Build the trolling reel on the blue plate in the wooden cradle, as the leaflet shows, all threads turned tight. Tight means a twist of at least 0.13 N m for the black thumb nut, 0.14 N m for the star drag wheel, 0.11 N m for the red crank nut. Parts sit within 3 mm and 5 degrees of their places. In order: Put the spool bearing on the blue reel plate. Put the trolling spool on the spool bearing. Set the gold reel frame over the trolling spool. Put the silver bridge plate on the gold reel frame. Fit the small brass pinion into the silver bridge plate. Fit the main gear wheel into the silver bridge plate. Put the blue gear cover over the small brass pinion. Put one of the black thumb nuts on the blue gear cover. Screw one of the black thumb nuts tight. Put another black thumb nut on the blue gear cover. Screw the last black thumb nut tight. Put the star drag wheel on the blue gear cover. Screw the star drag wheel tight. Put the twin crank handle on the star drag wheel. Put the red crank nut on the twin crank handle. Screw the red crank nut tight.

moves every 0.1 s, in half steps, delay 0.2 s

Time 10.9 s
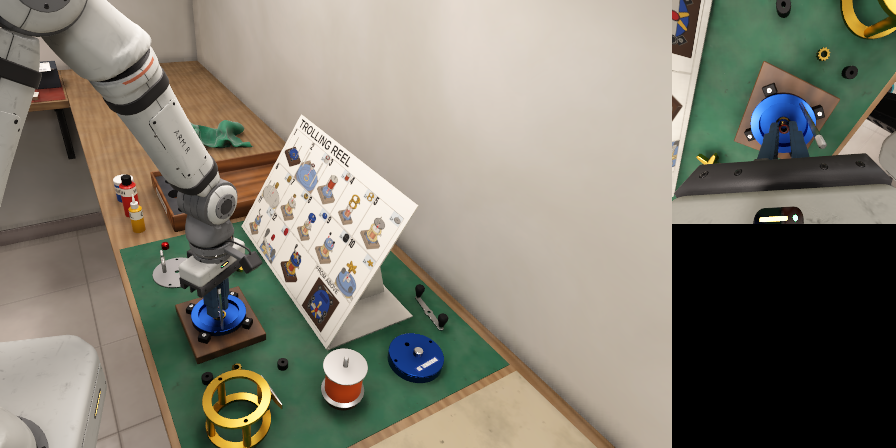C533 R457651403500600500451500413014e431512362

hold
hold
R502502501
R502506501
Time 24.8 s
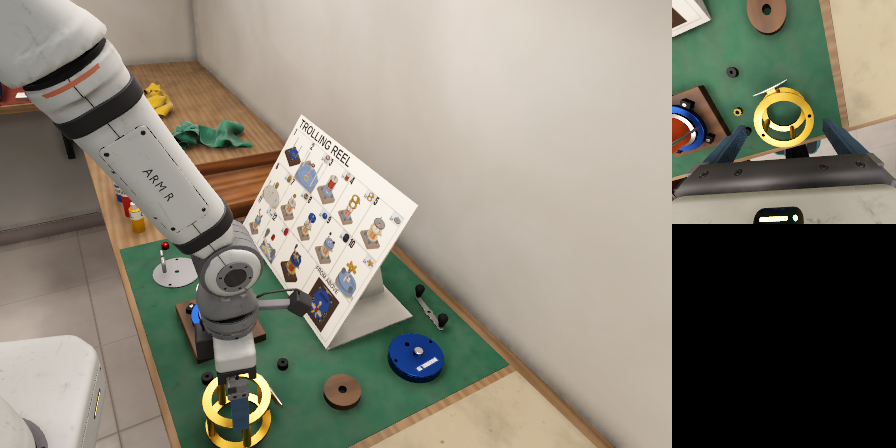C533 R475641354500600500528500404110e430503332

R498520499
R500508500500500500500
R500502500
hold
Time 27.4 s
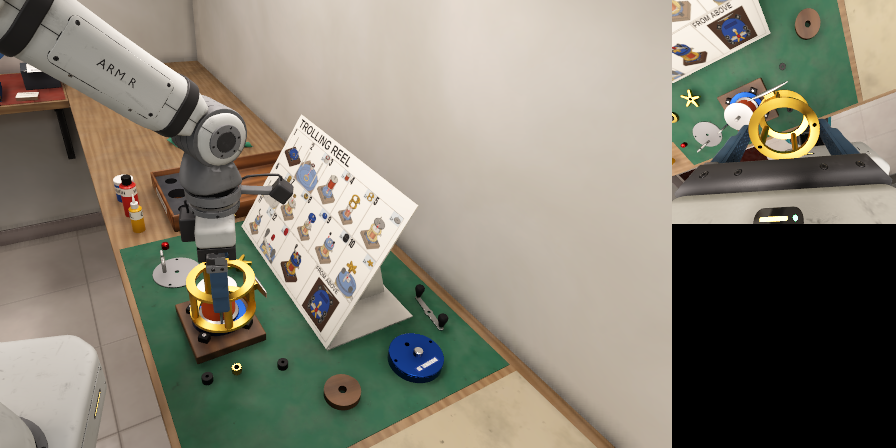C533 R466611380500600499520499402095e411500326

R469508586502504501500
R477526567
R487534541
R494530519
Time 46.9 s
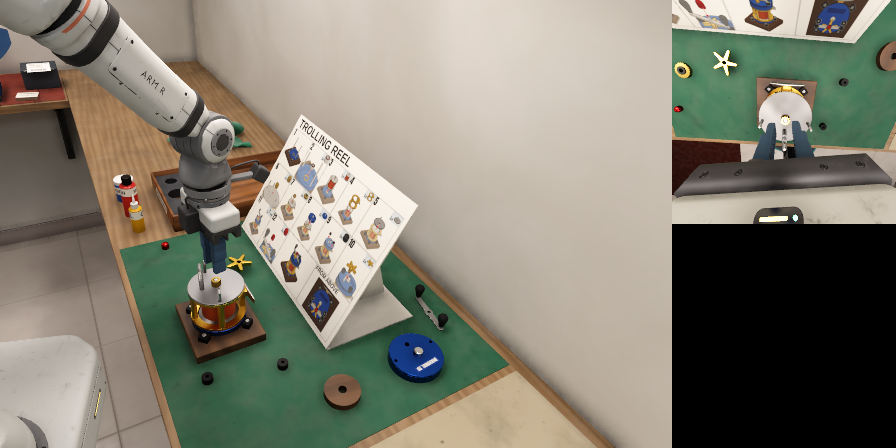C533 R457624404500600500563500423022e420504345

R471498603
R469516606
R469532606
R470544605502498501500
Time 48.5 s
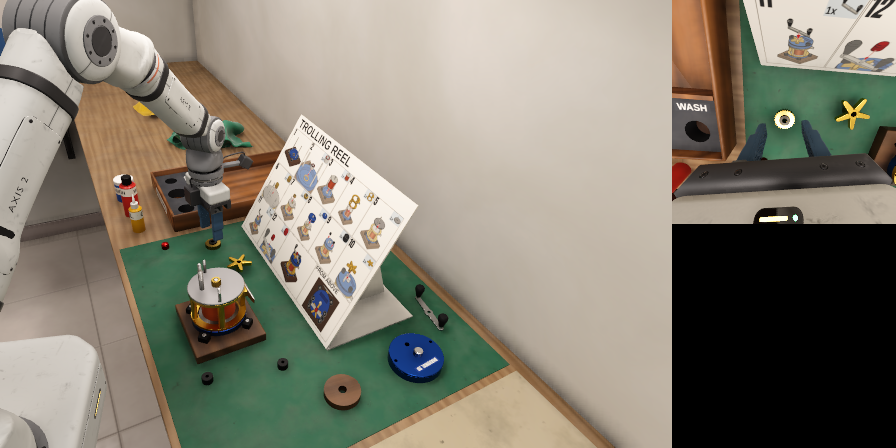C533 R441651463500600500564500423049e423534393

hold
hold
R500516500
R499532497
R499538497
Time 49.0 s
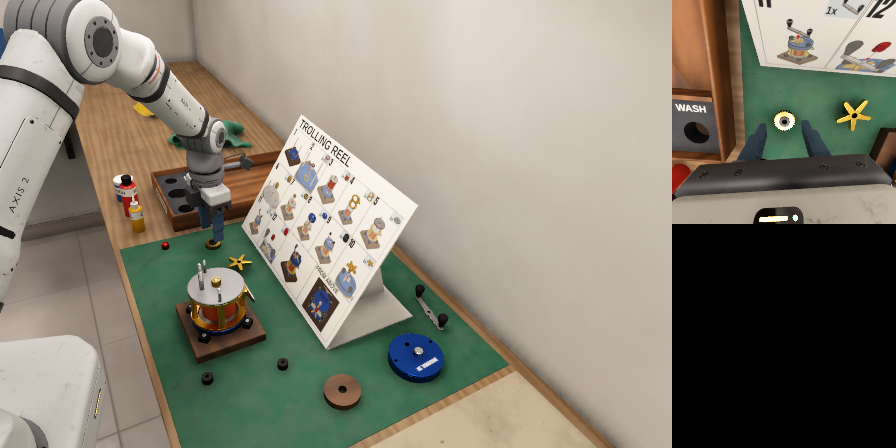C533 R441652463500600500564500423049e423534393

R500530500500500500491
R500518500
R500510500
hold
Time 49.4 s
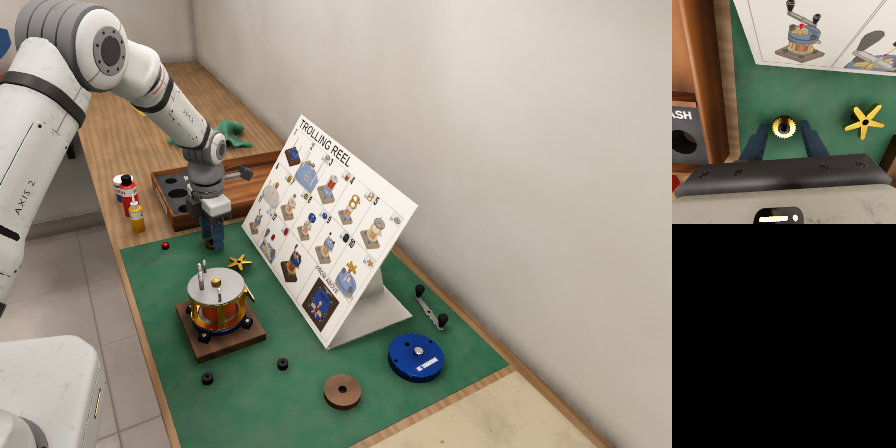C533 R441658463500600500564500423040e424537396

hold
R500498500500500500460
hold
hold
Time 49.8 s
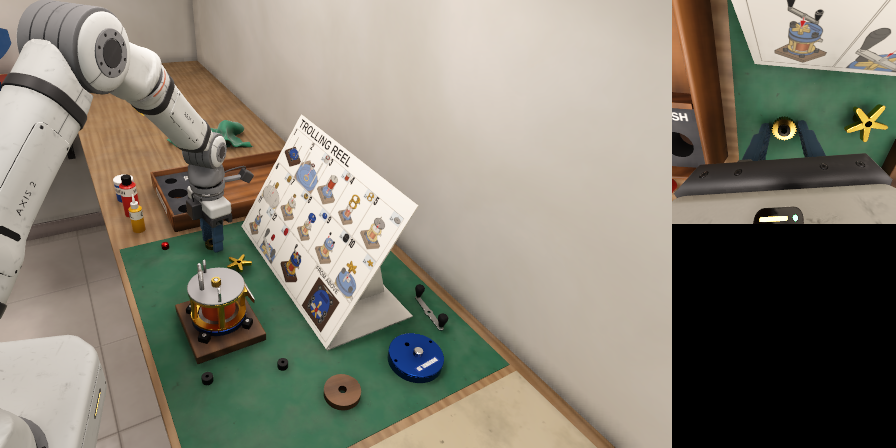C533 R441659463500600500564500423032e424537396

hold
hold
R500500500
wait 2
R501478498
R500454496
R504422480500498500500
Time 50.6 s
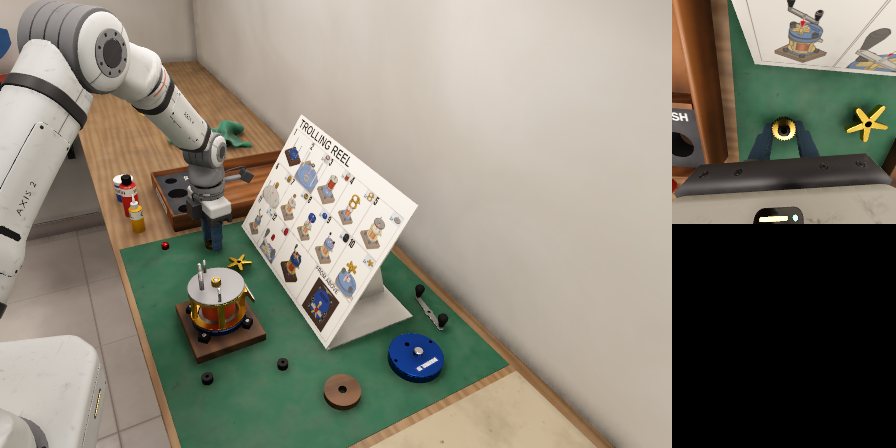C533 R441659463500600500564500423031e424537395

R506406460
R510396440500496500500
R512400427500494500500
R515408415498494499500
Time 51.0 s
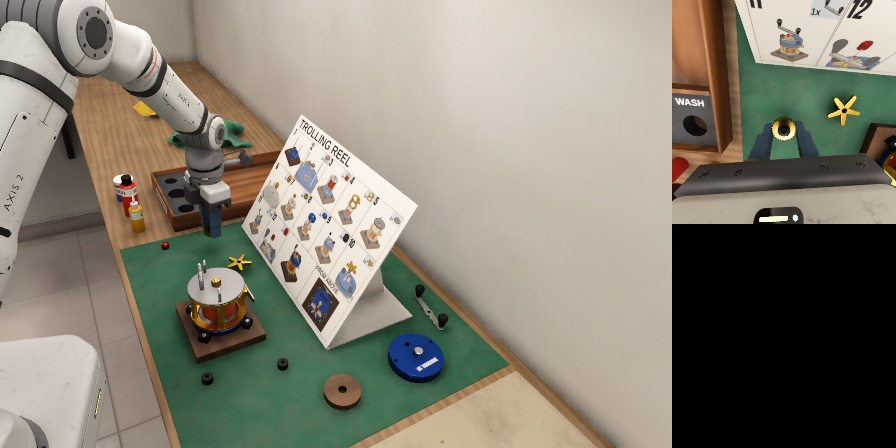C533 R442645459500600500565500424031e423529388

R517414407498494499500
R517420402498494499500
R519426399499492502500
R520436392499492502500
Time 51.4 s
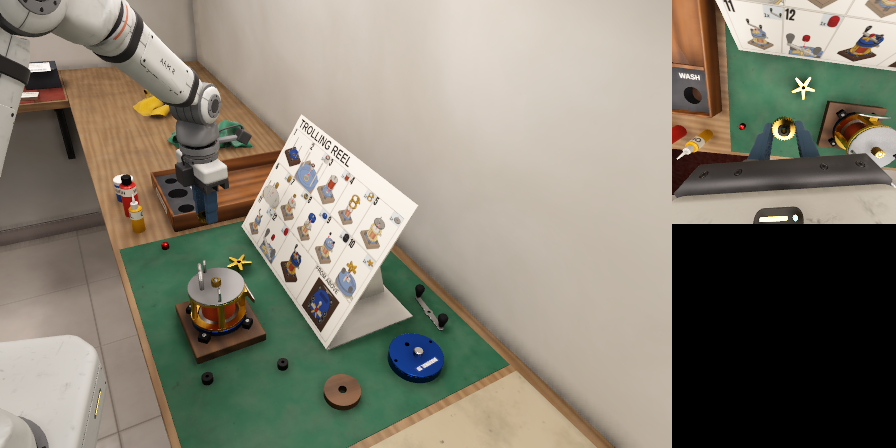C533 R445624440500600501568500427031e420511365

R520446388497494501500
R520464388498496499500
R522484393498496499500
R518510408
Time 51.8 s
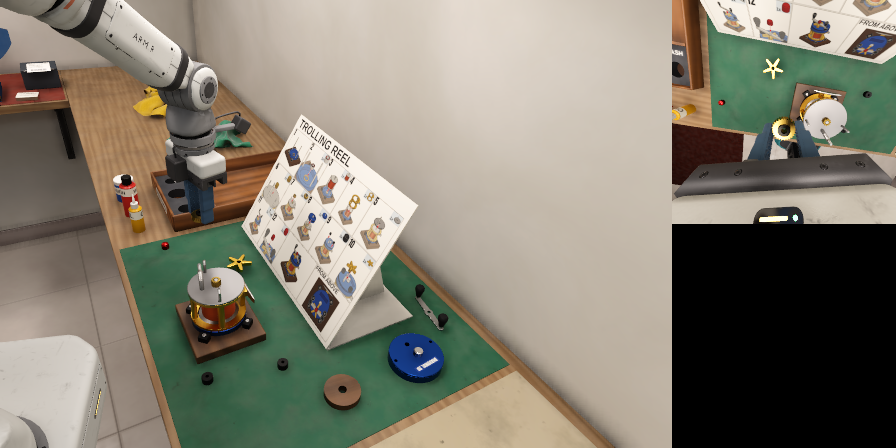C533 R449612418500600500571500430031e416503344

R514528428
R508536456
R505530478
R502516492
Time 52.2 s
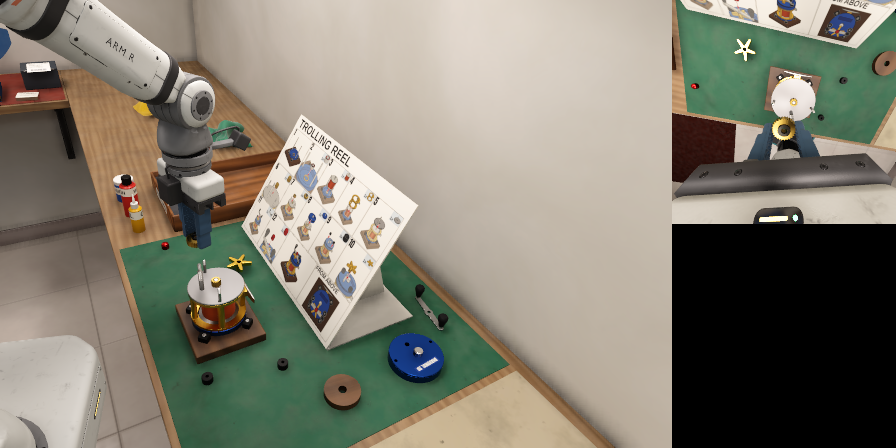C533 R452613402500600500572500431031e414501336

R501506498
hold
hold
hold
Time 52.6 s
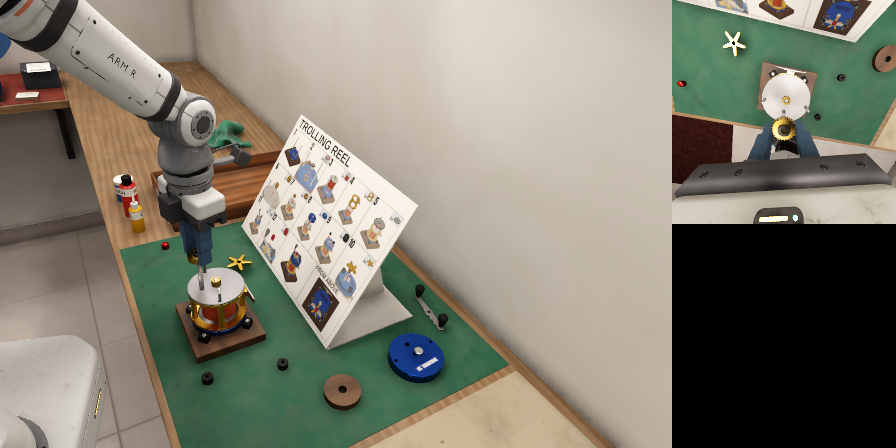C533 R452618399500600500572500431031e415501337

R500504500
R500512500
R500514500
R500514500
R500514500
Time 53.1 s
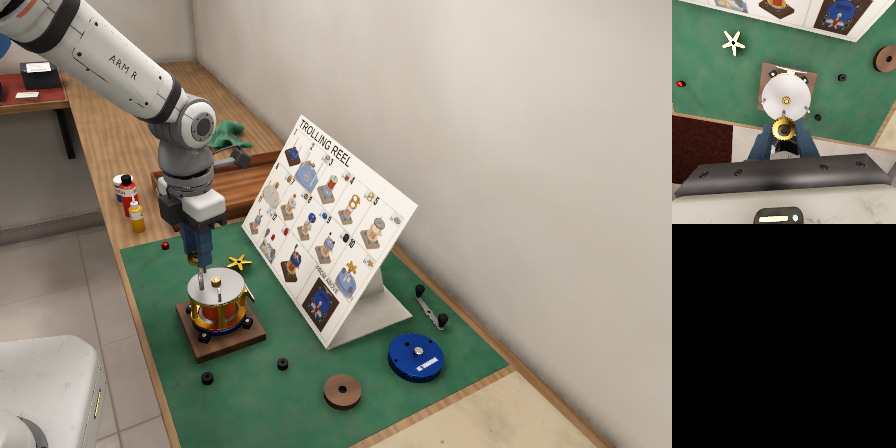C533 R452619400500600500572500431031e415501338

R500520500
R500528500
R500538500
R500542500
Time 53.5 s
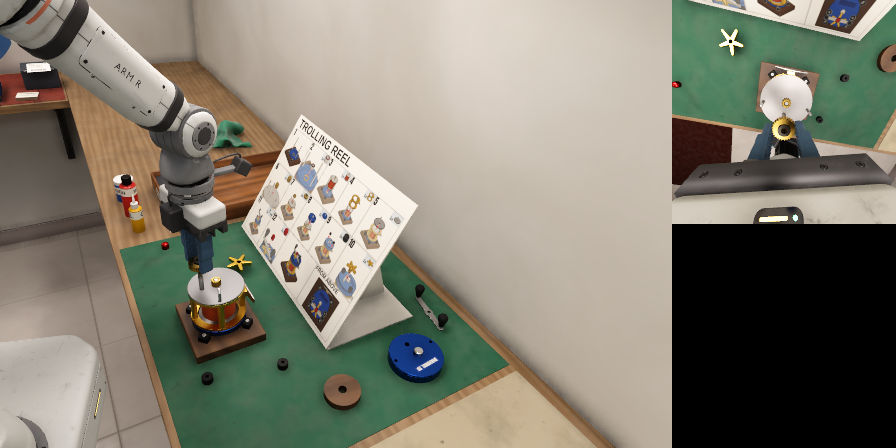C533 R452622400500600500572500431031e416502340

R500542500
R500534500
R500524500
R500514500
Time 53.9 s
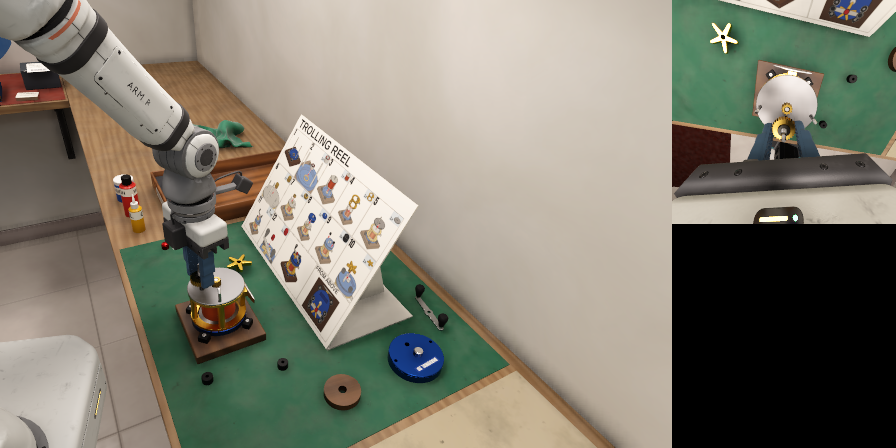C533 R452630400500600500572500431031e420504345

R500508500
R500504500
hold
hold
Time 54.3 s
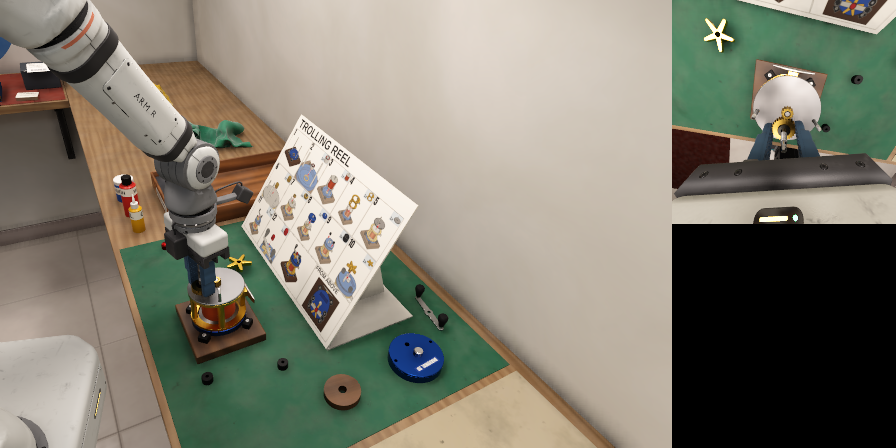C533 R452634400500600500572500431031e421505348

R500502500500500500510
hold
hold
hold
R498488499
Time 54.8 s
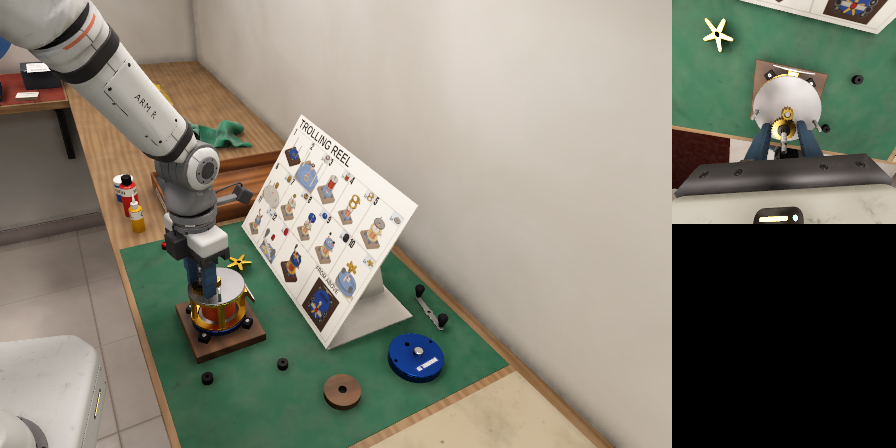C533 R452635400500600500572500431041e421505348

R500468500
R503442499
R509420496500498500500
R524414493500498500540
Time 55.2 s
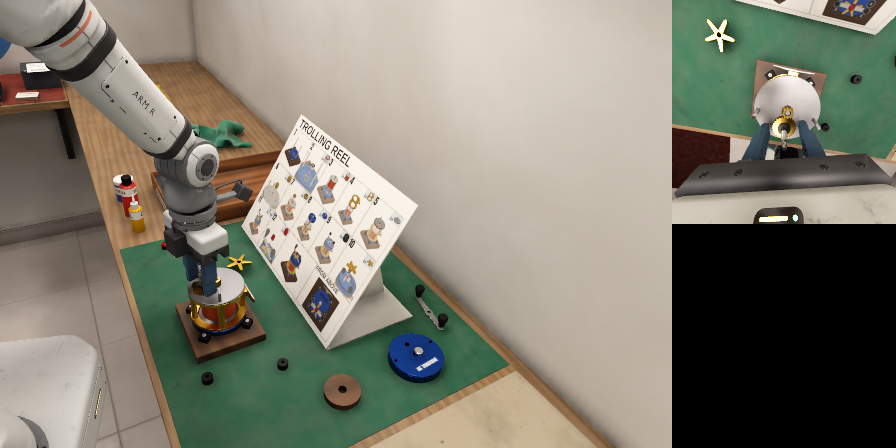C533 R452631400500600500572500431041e419503344

R546424486500496500540
R573444478500496500540
R597462473500494500540
R612482470500492500540
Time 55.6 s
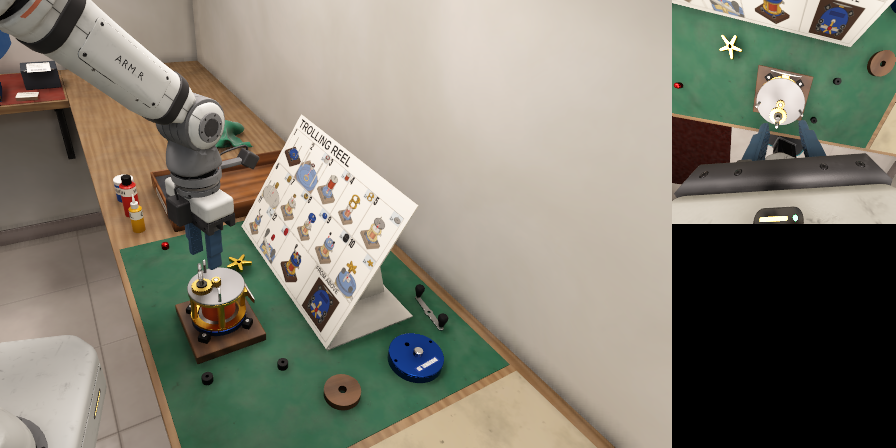C533 R459615398500600500574500433050e416501335

R619498469498490499540
R622510469498486499538
R623518471498484499500
R622526473500484500500
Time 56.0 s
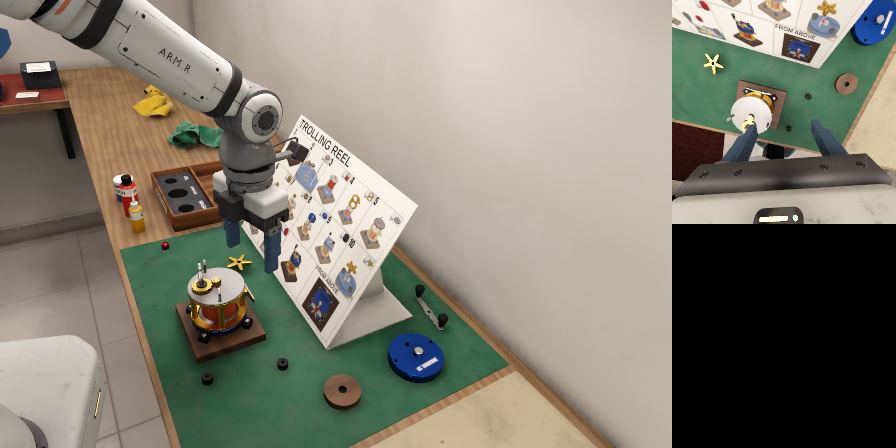C533 R478611392500600500577501436081e422502337

R623532476501484498500
R621538479499484497500
R621544484499486497500
R618552492498486499500
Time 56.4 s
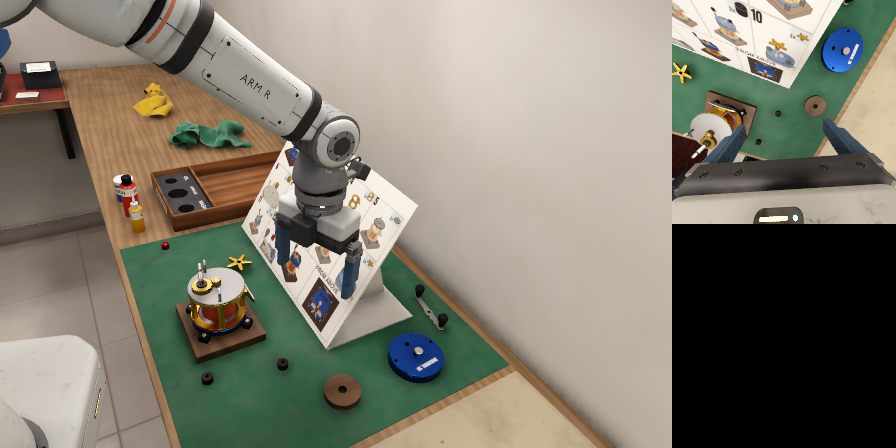C533 R503615386499600500584501445110e438507342

R615558499501488498500
R608566507501490498500
R599574515501494498500
R583578520499496497500
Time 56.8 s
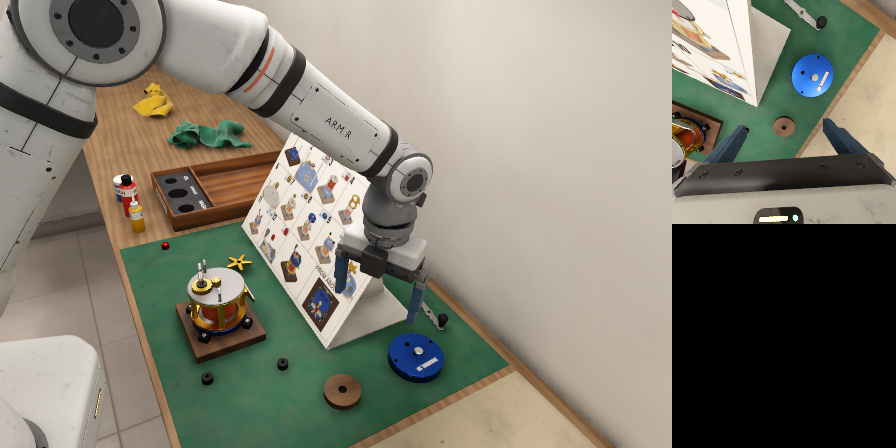C533 R526625384499600500588501453110e456518347

R561576522499496497500
R538564518
R518548512
R505528507
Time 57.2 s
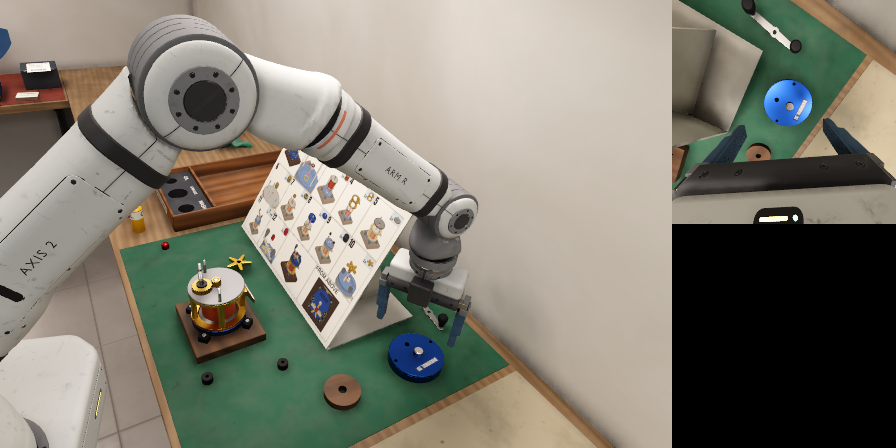C533 R543640386500600500590500457110e472533352

R501510503
R499502502
hold
hold
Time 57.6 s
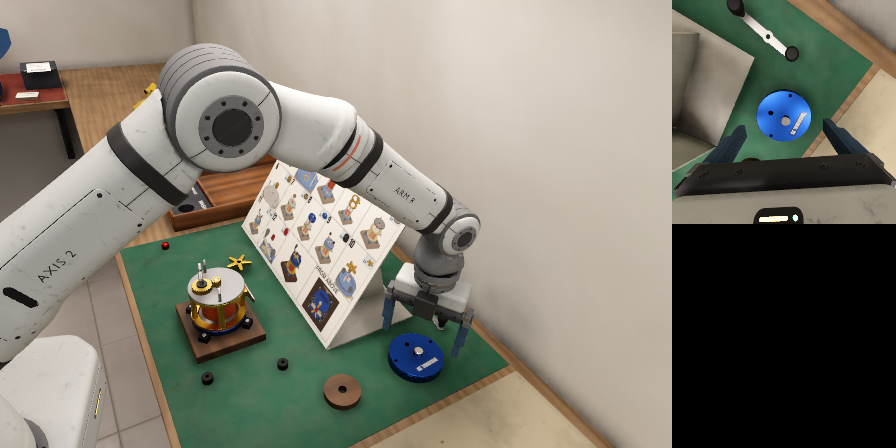C533 R546646388500600500590500457110e475537354

hold
R500516500
R500532500
R500548500
R499550502
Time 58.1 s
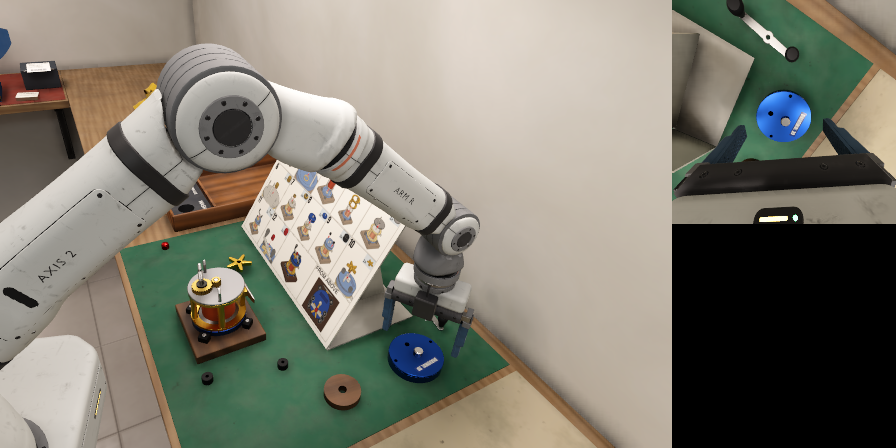C533 R546647388500600500590500457110e475538354

R497542501
R498528499500500500494
R500514500
R500506500
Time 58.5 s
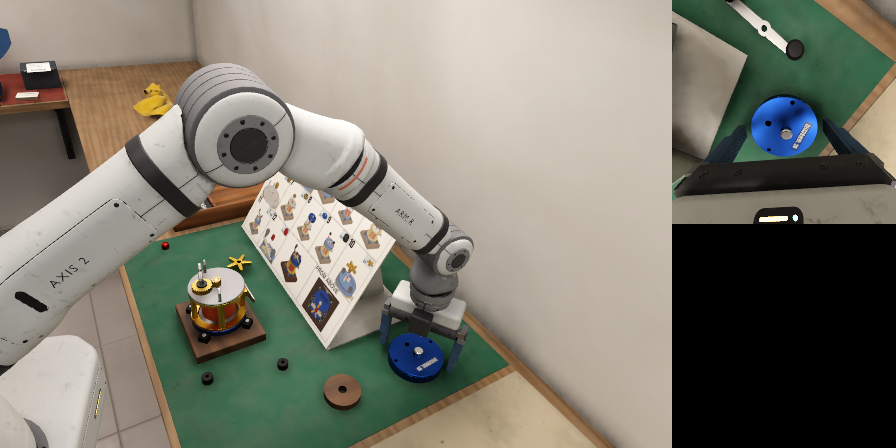C533 R546657388500600500590500457110e479543356

hold
R498500499500500500460
R500500500500500500460
R500500500500500500460
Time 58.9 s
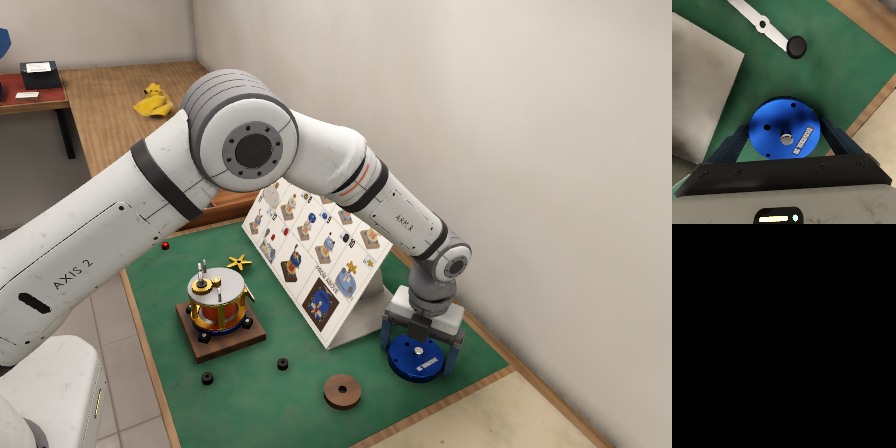C533 R546659388500600500590500457100e479543356

R500500500500500500490
R500500500500500500490
R500500500500500500490
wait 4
R498478499500498500500
R493452496500494500500
R475422487500488500500
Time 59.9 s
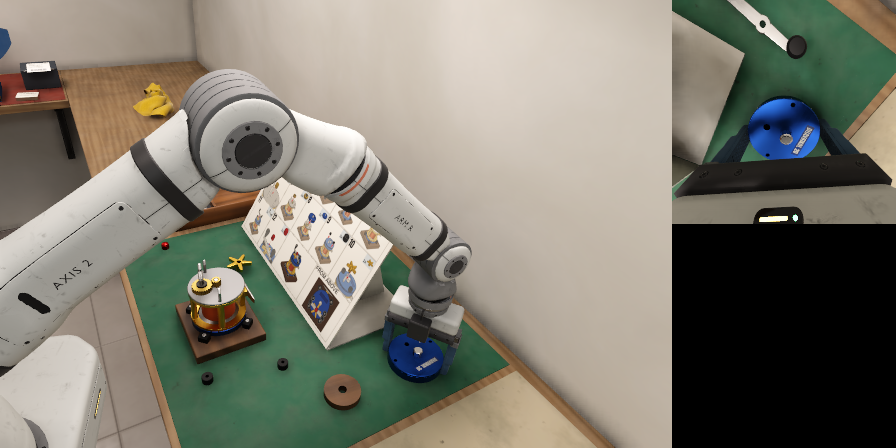C533 R546659388500600500590500457095e479543356

R453406477500480500500
R433398473500470500500
R419402474499462502500
R409412480499454502500
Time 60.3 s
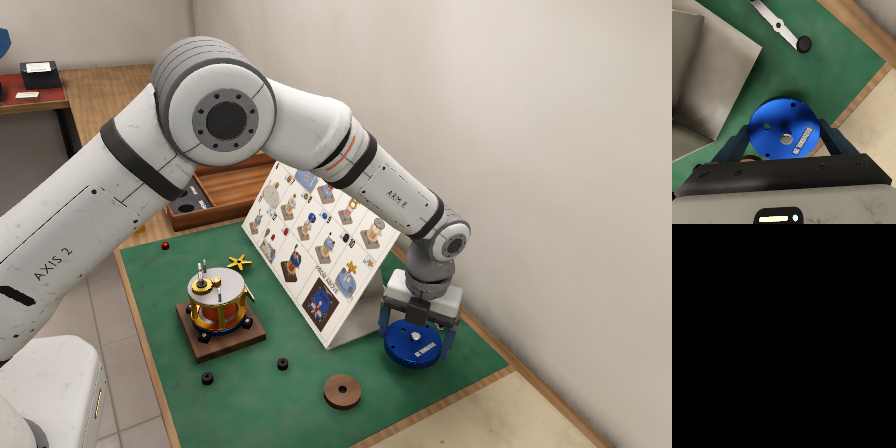C533 R541646386500600500593500464095e472533353

R403420486499446502500
R397428492499438502500
R393436501499432502500
R391446511500428500500
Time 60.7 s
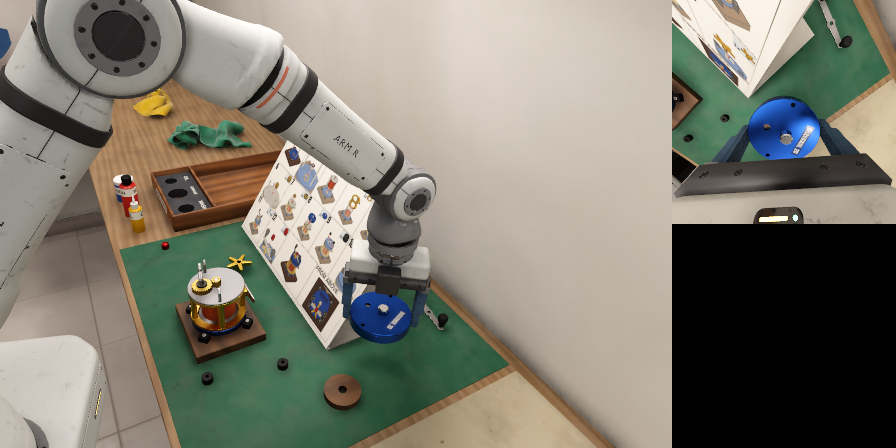C533 R524627382500600500600500495095e455517346

R389452519500428500500
R386458529499430502500
R384464537499434502500
R383474543501440503500
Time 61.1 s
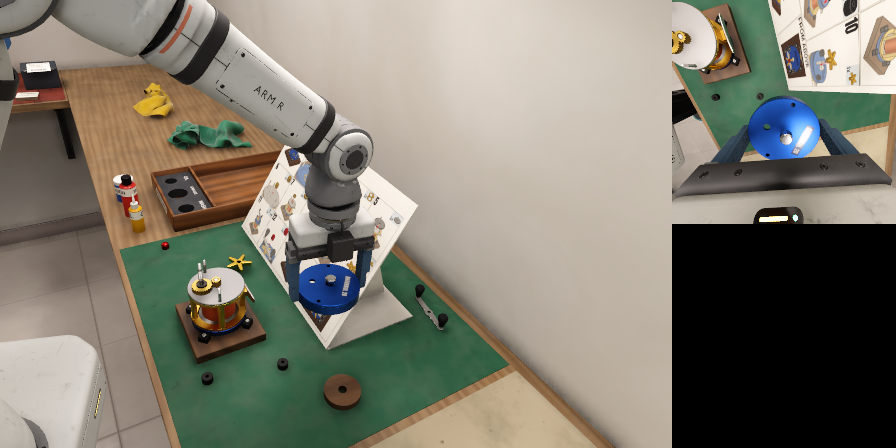C533 R502616384501600500591499542095e436507341

R383482548501448503500
R383494552501458503500
R389506553500468500500
R408522548500478500500
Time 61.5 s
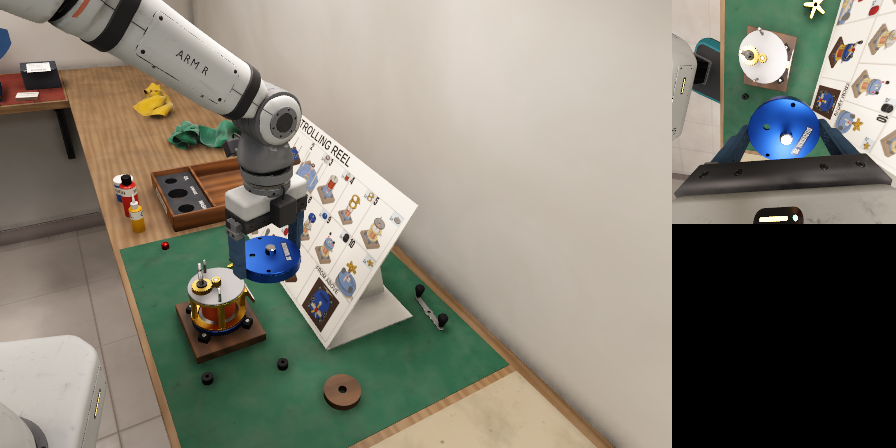C533 R476610393500600500563500578095e420502336

R430534537502484501500
R460538524
R480532512
R495518504
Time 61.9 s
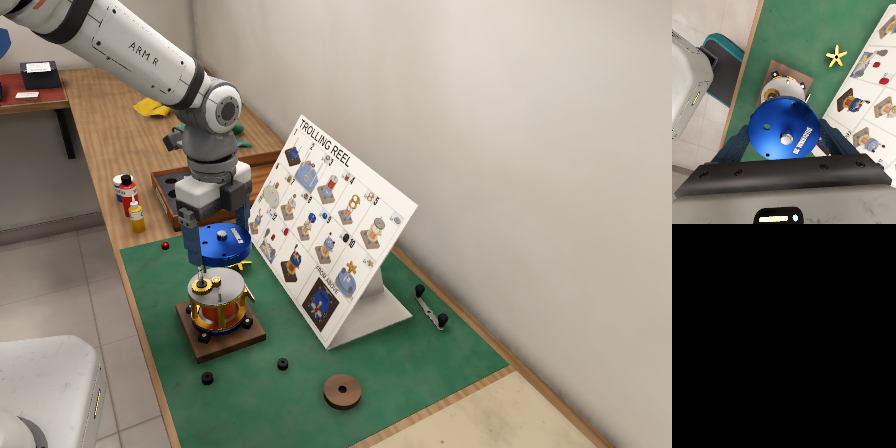C533 R460614401501600500551500586095e417502338

R499508502
hold
hold
hold
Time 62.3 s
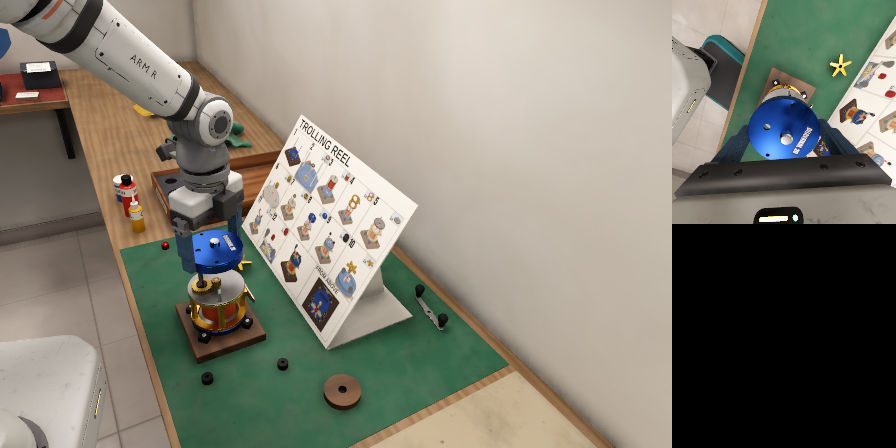C533 R458618403500600500550500586095e418502341

R500504500
R500508500
R500512500
R500512500
R500516500
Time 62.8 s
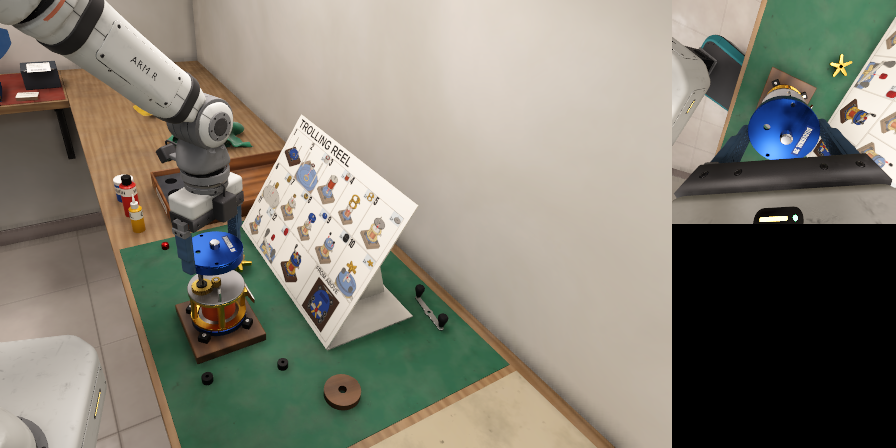C533 R458619403500600500550500586095e418503342

R500520500
R500530500
R500538500
R500542500
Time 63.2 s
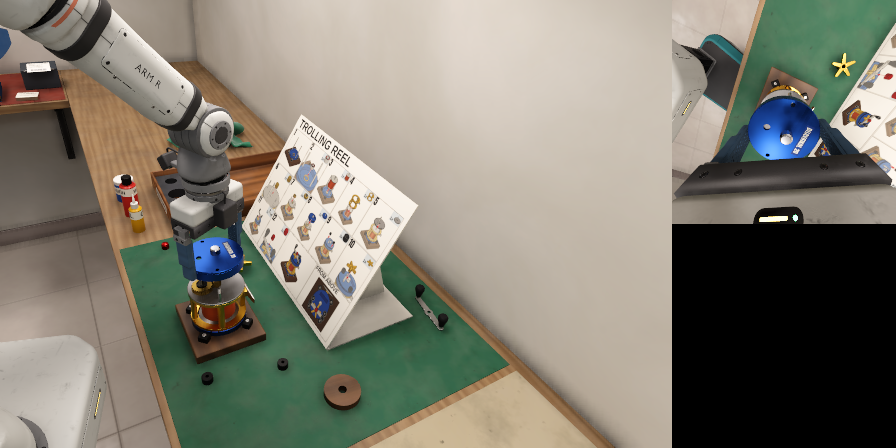C533 R458623403500600500550500586095e420503344

R500540500
R500532500
R500522500
R500512500
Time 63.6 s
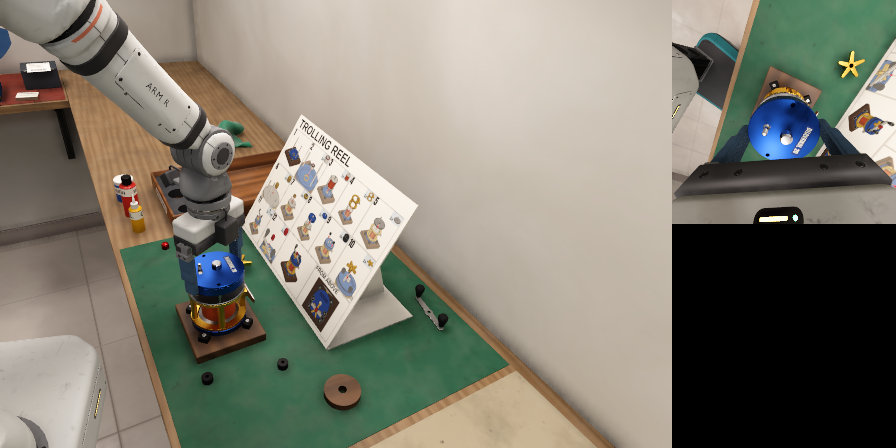C533 R458631403500600500550500586095e423505348

R500508500
hold
hold
R500502500500500500510
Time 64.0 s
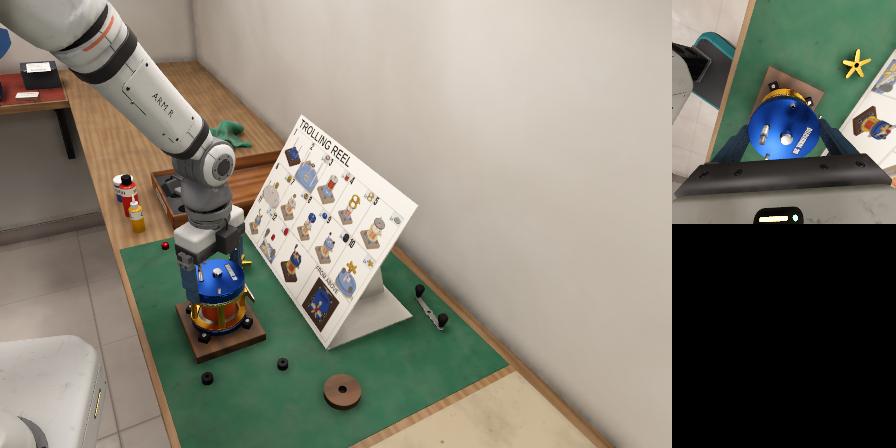C533 R458634403500600500550500586095e424506350

hold
hold
hold
R500496500
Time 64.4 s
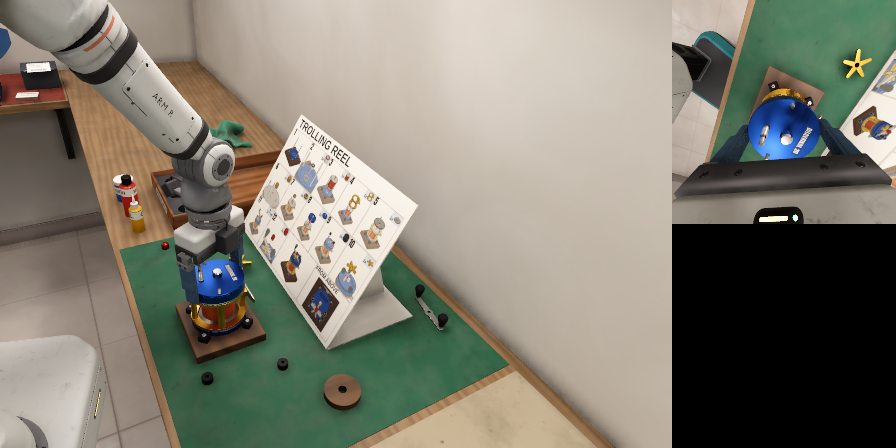C533 R458634403500600500550500586102e424506351

R498478499
R500456500
R500434500
R503422499
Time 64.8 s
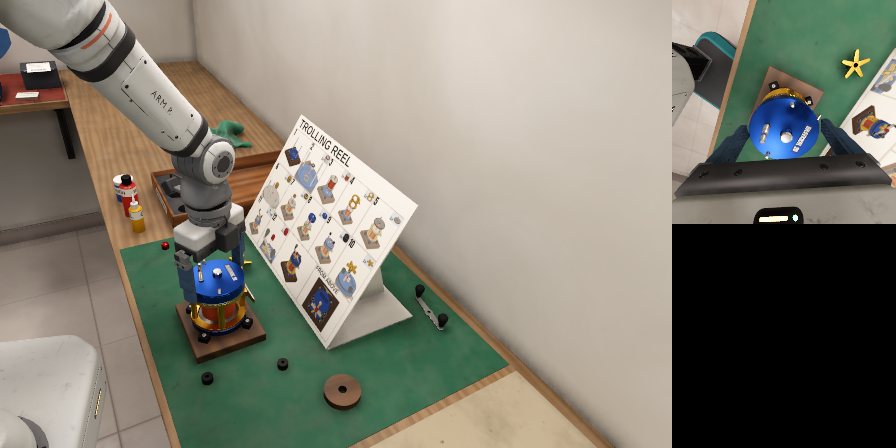C533 R457632403500600500550500586105e423506350

R508428493
R519442485499500502460
R540466472499500502460
R558486461500500500460
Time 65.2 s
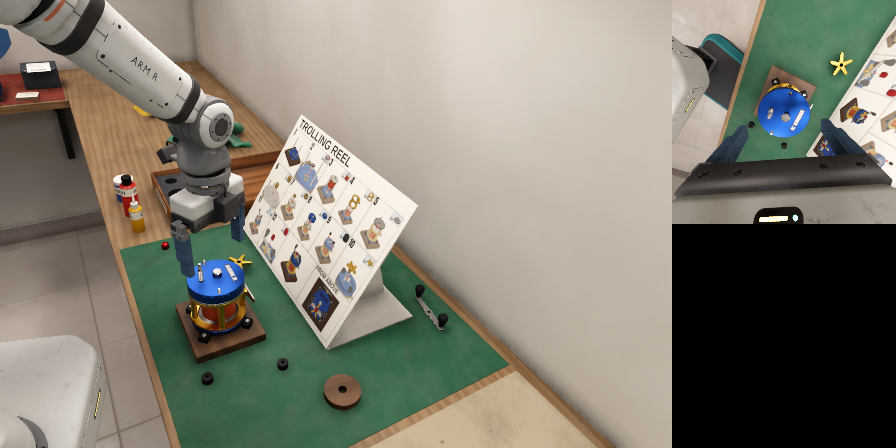C533 R459618402500600500550500586105e418502341

R572516451500500500460
R579544447500500500460
R579570447498500499460
R572584451498498499463
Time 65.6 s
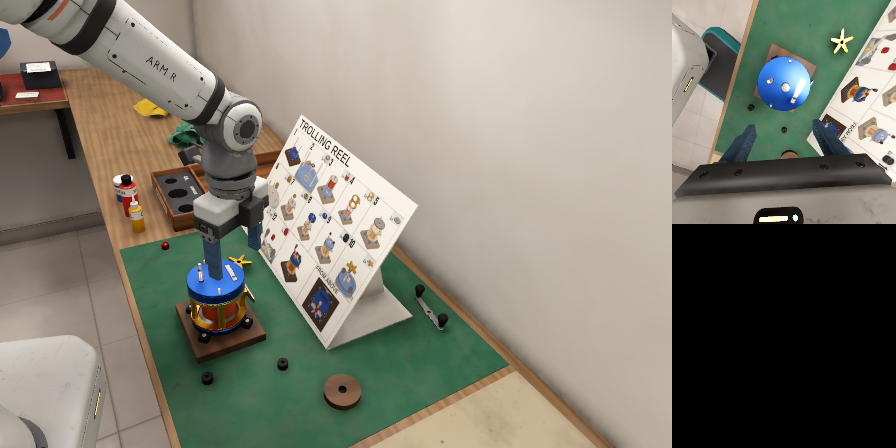C533 R470617394499600500550500586076e420502338

R562596457
R551604464
R537598474
R522584485
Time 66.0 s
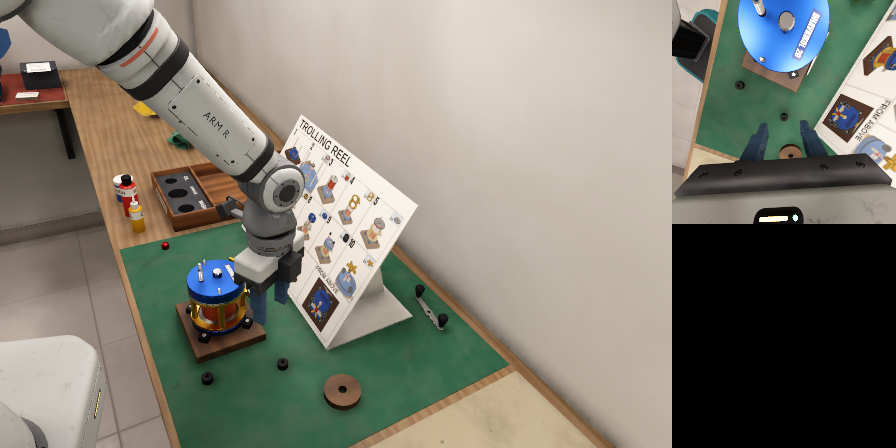C533 R485634384499600500550501587040e433506344

R508560493
R504538497
R500518500
hold
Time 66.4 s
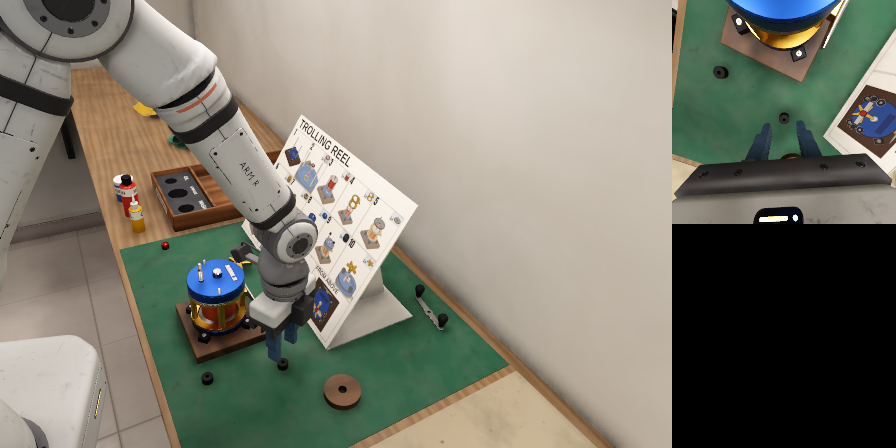C533 R489650381499600500550501587035e447514351

R500500500
hold
hold
R500518500
R499534502
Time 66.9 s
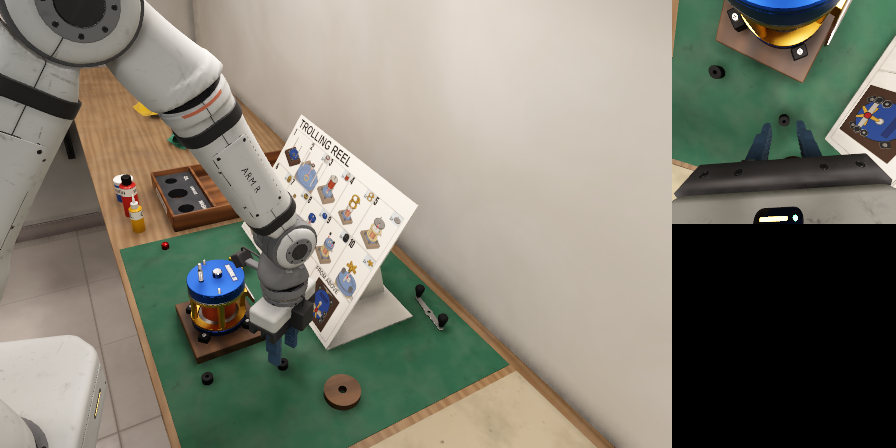C533 R489651381500600500550500587035e447515351

R499540502
R500530500500500500491
R498518499
R500508500
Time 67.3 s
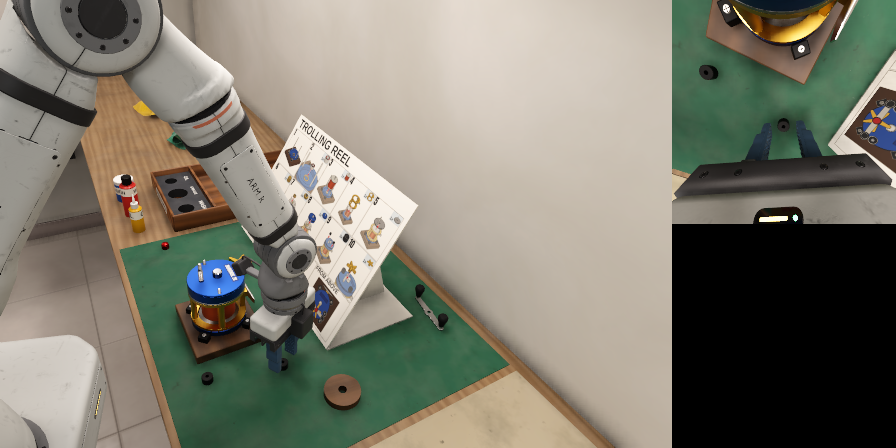C533 R489656381500600500550500587035e451517354

R500502500
hold
R500500500500500500474
R500500500
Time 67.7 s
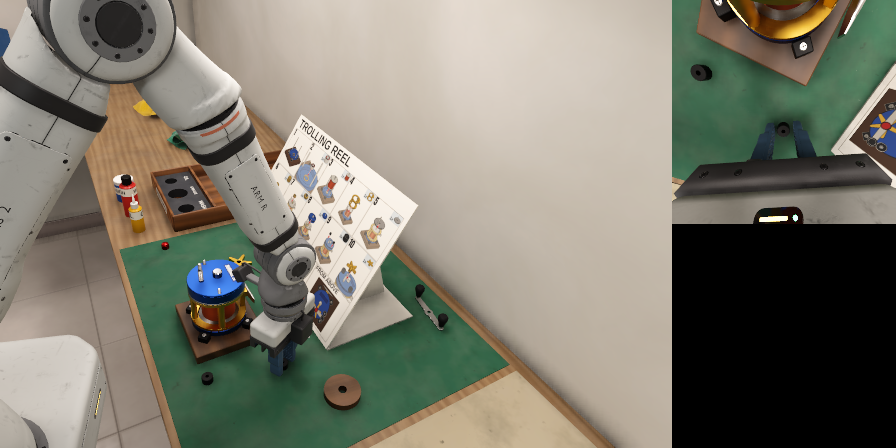C533 R489659381500600500550500587026e452519355

hold
hold
hold
hold
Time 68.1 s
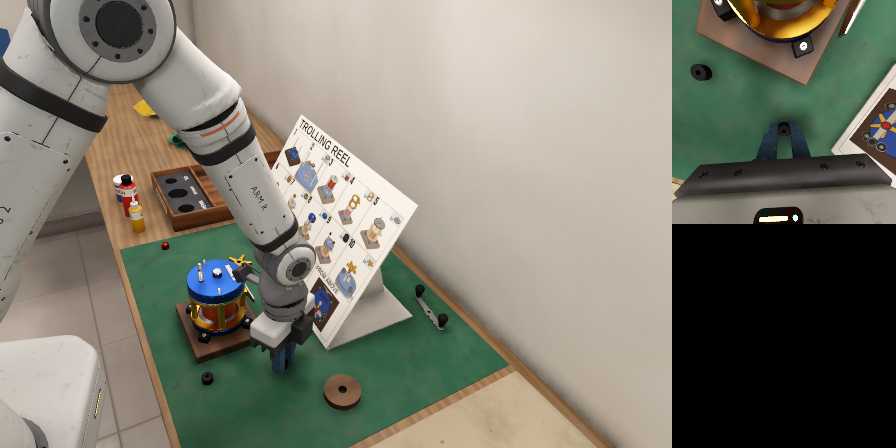C533 R489659381500600500550500587016e452519355

R500480500500498500500
R498458499500494500500
R495424502501480498500
R489404503500464500500
R485398508500446500500
R478404511500432500500
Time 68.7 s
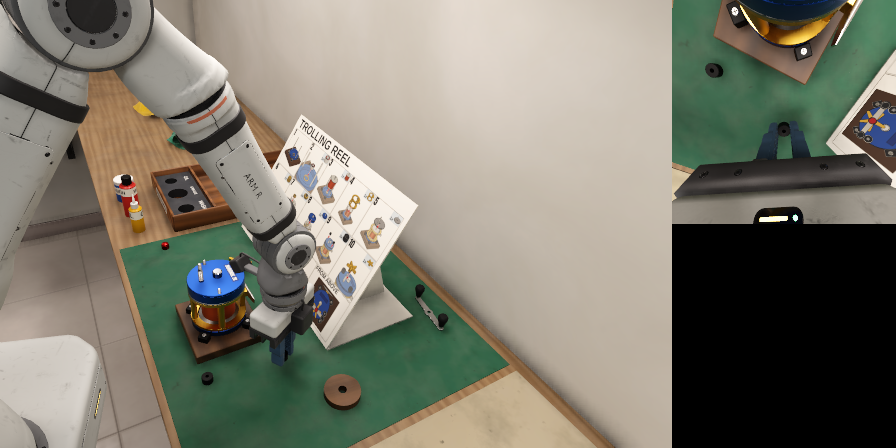C533 R488651381500600500545500590016e447514351

R470416513500424500500
R464424517499422502500
R453436520499424502500
R445444525500426500500
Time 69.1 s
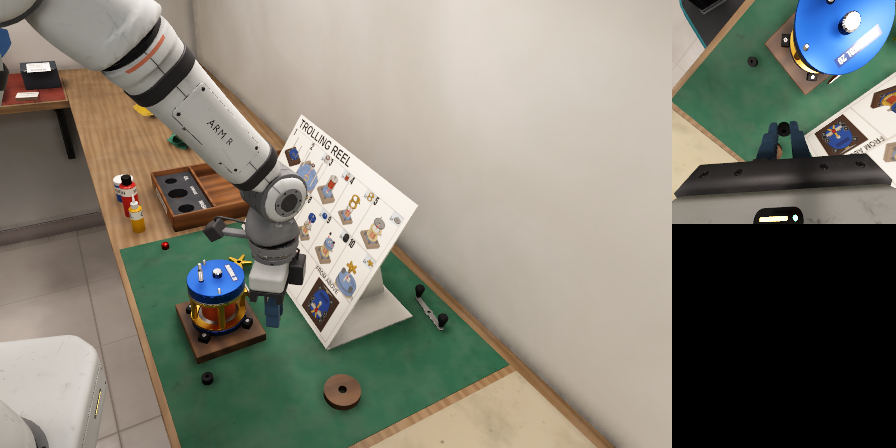C533 R484632383501600500502500600016e433506343

R433460527500436500500
R425476530500448500500
R431504526501462503500
R446522520501474503500
